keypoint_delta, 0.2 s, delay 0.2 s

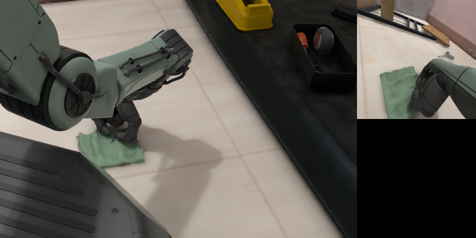R -120 680 765, -3 98 -20, -81 9 58, 7, tips 22 37 128, 24 75 131, 8 53 89, -14 48 79. Camera 684, 2 63 78, 100 -3 0

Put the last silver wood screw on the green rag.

R491471521505501504499501510t501500500i500500500m500500500r500500500
